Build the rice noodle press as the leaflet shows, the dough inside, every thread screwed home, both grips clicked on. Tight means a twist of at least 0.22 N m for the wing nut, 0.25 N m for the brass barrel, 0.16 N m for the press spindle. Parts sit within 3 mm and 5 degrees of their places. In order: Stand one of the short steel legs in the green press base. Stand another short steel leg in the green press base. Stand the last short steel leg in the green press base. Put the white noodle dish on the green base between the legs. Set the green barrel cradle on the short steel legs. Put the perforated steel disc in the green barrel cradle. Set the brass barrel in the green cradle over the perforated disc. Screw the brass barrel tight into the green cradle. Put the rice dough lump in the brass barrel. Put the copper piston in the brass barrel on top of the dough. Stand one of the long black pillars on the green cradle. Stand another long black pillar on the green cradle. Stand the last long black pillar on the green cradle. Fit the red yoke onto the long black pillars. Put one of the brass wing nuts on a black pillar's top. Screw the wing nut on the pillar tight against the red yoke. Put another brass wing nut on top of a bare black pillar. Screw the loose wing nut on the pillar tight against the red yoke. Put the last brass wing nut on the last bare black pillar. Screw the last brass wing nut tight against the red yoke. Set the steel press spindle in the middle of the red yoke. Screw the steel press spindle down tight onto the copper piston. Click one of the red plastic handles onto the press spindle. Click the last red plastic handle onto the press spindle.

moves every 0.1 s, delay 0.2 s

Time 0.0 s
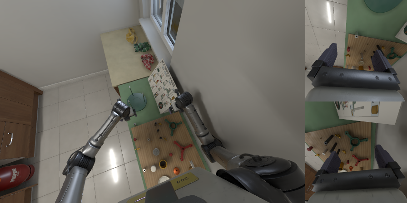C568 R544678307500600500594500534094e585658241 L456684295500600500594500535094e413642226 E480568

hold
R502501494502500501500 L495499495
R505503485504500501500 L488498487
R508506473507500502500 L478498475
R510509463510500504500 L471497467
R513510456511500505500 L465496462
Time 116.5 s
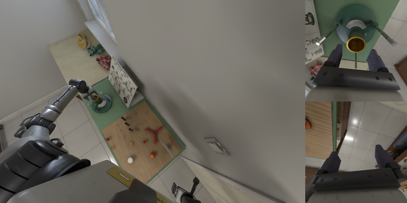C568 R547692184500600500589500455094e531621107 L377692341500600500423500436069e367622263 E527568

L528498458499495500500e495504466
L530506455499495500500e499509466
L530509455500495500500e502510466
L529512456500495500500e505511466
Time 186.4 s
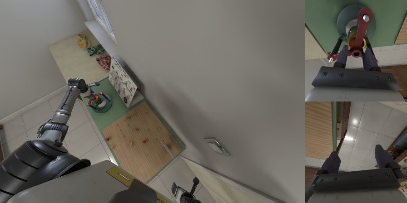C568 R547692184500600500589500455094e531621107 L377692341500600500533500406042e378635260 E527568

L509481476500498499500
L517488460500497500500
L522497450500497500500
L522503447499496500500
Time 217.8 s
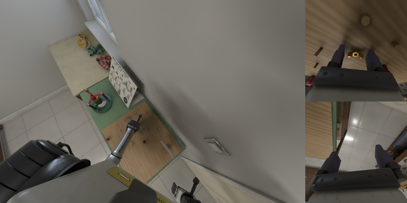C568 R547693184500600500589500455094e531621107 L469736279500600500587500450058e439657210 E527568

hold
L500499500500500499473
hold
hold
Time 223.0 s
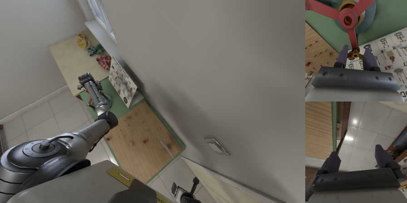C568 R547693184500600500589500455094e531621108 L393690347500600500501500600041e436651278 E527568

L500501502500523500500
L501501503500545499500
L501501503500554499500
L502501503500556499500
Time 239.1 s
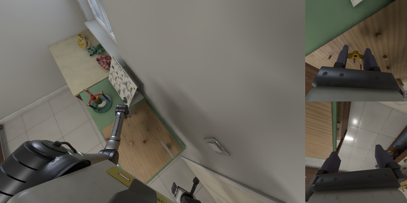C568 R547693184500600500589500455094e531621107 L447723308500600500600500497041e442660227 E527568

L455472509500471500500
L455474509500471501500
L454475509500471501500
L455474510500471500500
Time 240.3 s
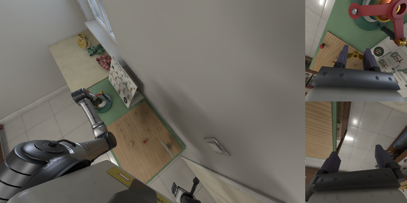C568 R547693184500600500589500455094e531621107 L391687318500600500535500594041e434659252 E527568

L470496506500483500500
L480498504500489500500
L488498502500493501500
L495499501
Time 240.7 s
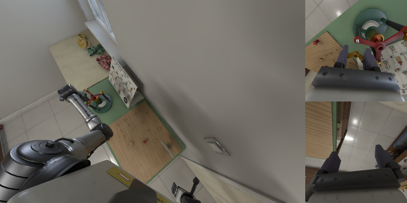C568 R547693184500600500589500455094e531621107 L375683321500600500503500600041e428656262 E527568

L499500501500499500500
hold
hold
hold
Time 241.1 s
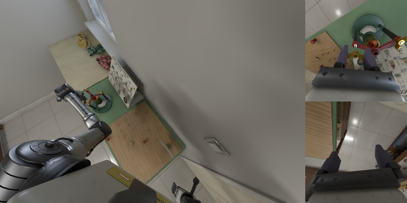C568 R547693184500600500589500455094e531621107 L371682322499600500497500600041e426655264 E527568

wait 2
L499506499
L499512498
L500514498
L500511499
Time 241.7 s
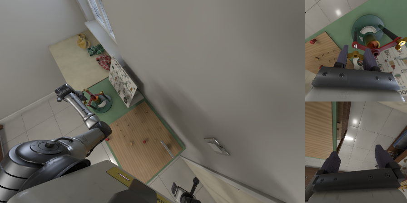C568 R547693184500600500589500455094e531621107 L371684322500600500497500600041e426655264 E527568

L500509500
L500508500
L500507500
L500506500
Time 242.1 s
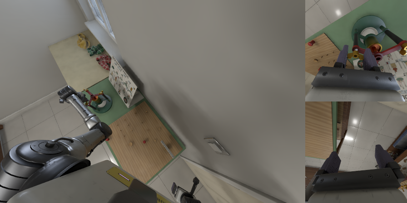C568 R547693184500600500589500455094e531621108 L371689321500600500497500600041e427656263 E527568

hold
hold
L500501501500523499500
L500501502500546499500
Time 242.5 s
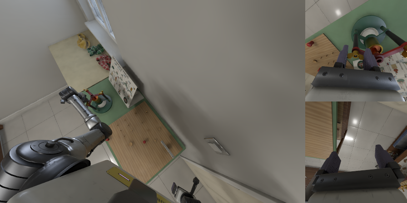C568 R547693184500600500589500455094e531621107 L371690321500600500497500600041e427656263 E527568

L501501503500555499500
L501501502500555500500
L502501502500555500500
L502501501500556500500
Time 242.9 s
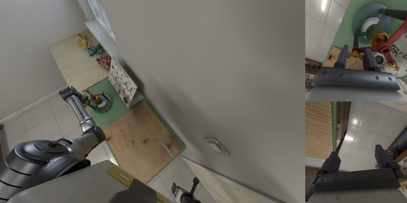C568 R547693184500600500589500455094e531621107 L372690323500600500557500582041e419656257 E527568

L502501501500556500500
L502501500500556500500
L502501499500556500500
L502501499500556500500
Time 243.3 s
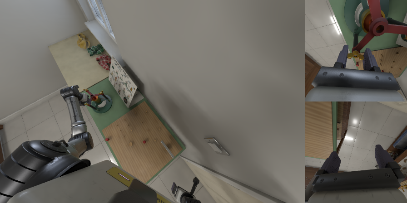C568 R547693184500600500589500455094e531621107 L373690323500600500599500515041e405654249 E527568

L502501498500555500500
L501501497499555500500e469483491
L501501497499556500500
L500501497500552500511
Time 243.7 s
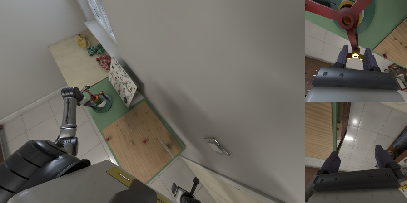C568 R547693184500600500589500455094e531621108 L374691323500600500578500438041e390647243 E527568

L499501498500533500500
L499501499499513500500
hold
hold
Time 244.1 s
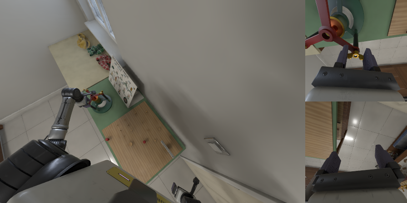C568 R547692184500600500589500455094e531621107 L375690322500600500529500404041e379640241 E527568

hold
L500500500
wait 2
L507495502
L515492502501500500500
L520494493
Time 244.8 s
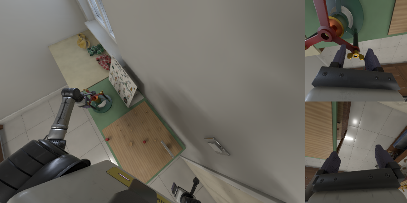C568 R547692184500600500589500455094e531621107 L375691322500600500529500404052e379639241 E527568

L519498481e508506481
L510500475
L499501476
L482501479
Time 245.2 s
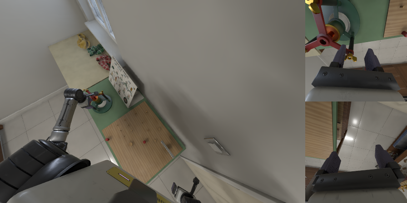C568 R547692184500600500589500455094e531621107 L382688319500600500529501404052e381641237 E527568

L470500483
L464500492
L467500504
L483500517
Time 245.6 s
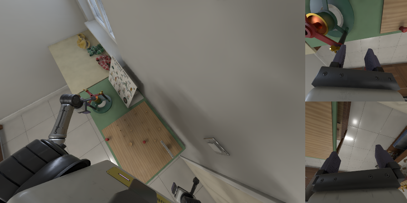C568 R547693184500600500589500455094e531621107 L376689310500600501528501404052e379639228 E527568

L499499523
L517499523e508508521
L531499519
L538500508
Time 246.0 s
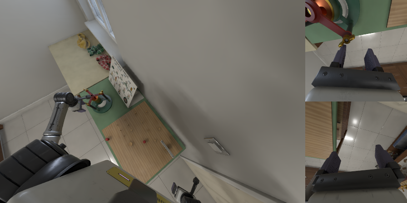C568 R547693183500600500589500455094e531621108 L368689314500600500529500404051e376637233 E527568

L533501495
L516501483
L500501477
L482501477
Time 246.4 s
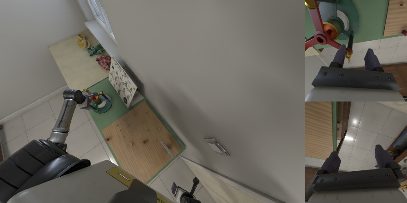C568 R547693184500600500589500455094e531621107 L381689318499600501529501404052e381641236 E527568

L468501481
L463501493499499500500
L468500506
L486499518
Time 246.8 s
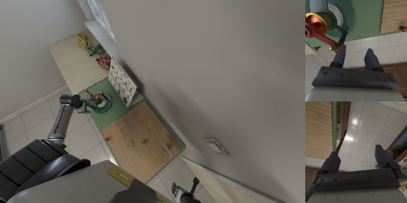C568 R547692184500600500589500455094e531621107 L376689310500600501528501404052e378639228 E527568

L502499523e503504522
L519499522
L532499518
L537500506
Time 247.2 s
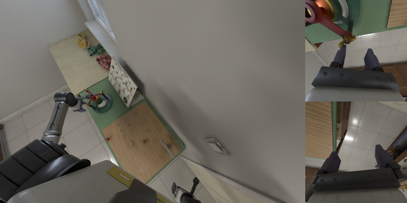C568 R547692183500600500589500455094e531621108 L369689315500600500529500404051e376637234 E527568

L531501493
L513501482
L497501477
L479501477
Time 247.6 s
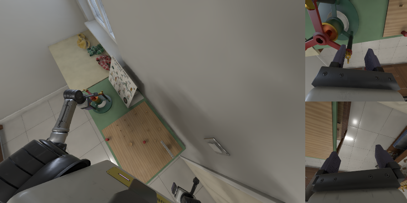C568 R547692184500600500589500455094e531621107 L382689318500600500529500404052e380641236 E527568

L466501482
L463500495e491492498
L471500508e494496510
L488500520
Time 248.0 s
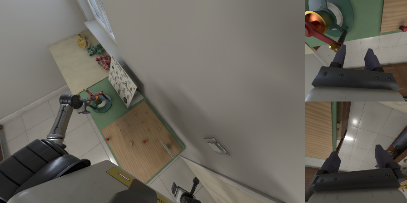C568 R547692183500600500589500455094e531621107 L375689309500600500529500404052e377638228 E527568

L504499524
L521499522
L533499516
L537500504
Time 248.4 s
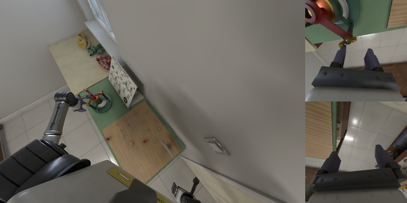C568 R547692183500600500589500455094e531621108 L369689315500600500529500404051e376637234 E527568

L530501491
L511501481
L494501477
L477501478e495494479
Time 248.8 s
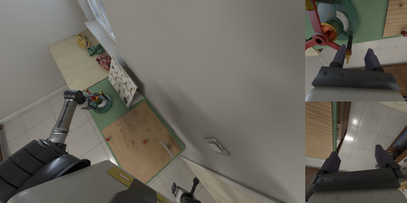C568 R547692184500600500589500455094e531621107 L382689318499600500529501404053e380640236 E527568

L466501484
L464501496
L472499509
L486499517
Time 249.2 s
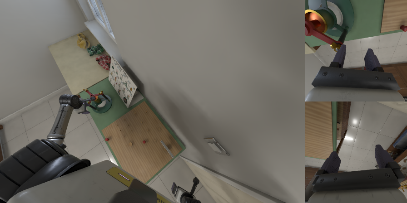C568 R547692183500600500589500455094e531621107 L374690309500600500529500404052e378638228 E527568

L497499518
L504499514
L506499510
L502500510
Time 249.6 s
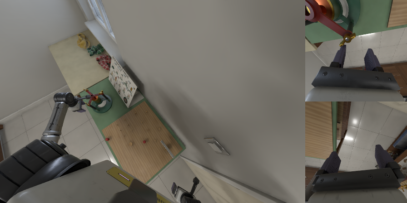C568 R547693183500600500589500455094e531621108 L367690314500600500529500404051e375637233 E527568

L499501513
L502502512
L507503507
L511504503
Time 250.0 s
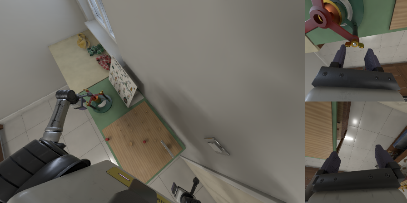C568 R547693184500600500589500455094e531621108 L368690319500600500529500404052e376637238 E527568

L512503502500497500500
L508501502500482500500e515512501
L503500501500466500500e522517501
L501501500500458500500
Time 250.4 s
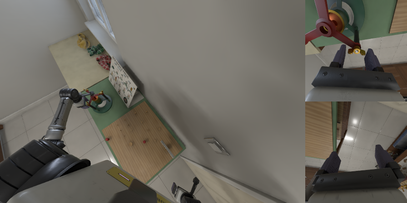C568 R547693184500600500589500455094e531621108 L372691321500600500531500405052e377638240 E527568

L500500500500456500500
L500500500500456500500
L501500500500460501500
L501500500500475501500
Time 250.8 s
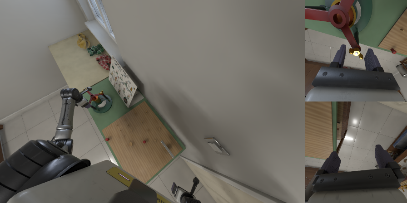C568 R547693184500600500589500455094e531621108 L373691322500600500577500436052e387645241 E527568

L500500500500491500500
hold
L499500500500500500474
hold
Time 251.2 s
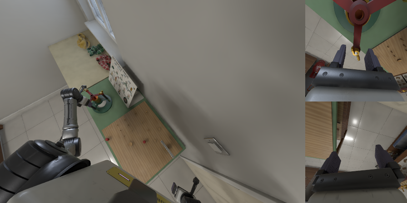C568 R547693184500600500589500455094e531621108 L373691322500600500596500471052e393649242 E527568

hold
hold
hold
hold
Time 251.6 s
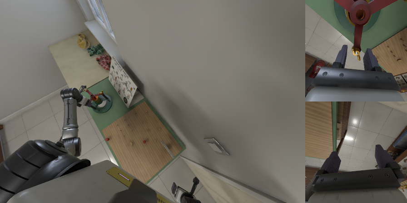C568 R547693184500600500589500455094e531621108 L373691322500600500596500471041e393649242 E527568

L500500501500503500500
L500500501500518500500
L499500500500535500500e481490496
L499500500500543500500
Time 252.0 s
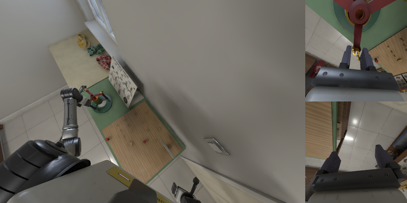C568 R547693184500600500589500455094e531621108 L373691322500600500595500469026e393649242 E527568

L499500500500544500500
L499499500500544500500
L499499500500545500500
L499499500500545500500e478481499
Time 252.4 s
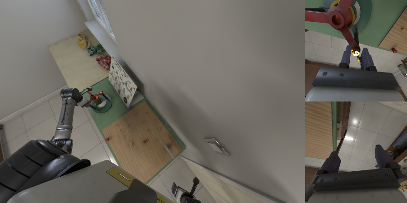C568 R547692184500600500589500455094e531621107 L373691322500600500564500423028e384643241 E527568

L499499500500542500500
L499499500500527500500
L500499500500511500500
hold
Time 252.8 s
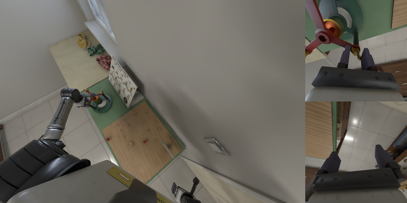C568 R547693184500600500589500455094e531621108 L373691322500600500506500400032e374636240 E527568

hold
hold
L500499500501494500510
L501497500501486500503
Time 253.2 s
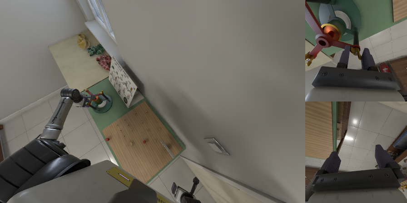C568 R547693184500600500589500455094e531621107 L373691322500600500498500400033e373634241 E527568

L505485500500483500500
L511473501500485500509
L529477502500495499500e507506501
L546490503500505499500e511510505
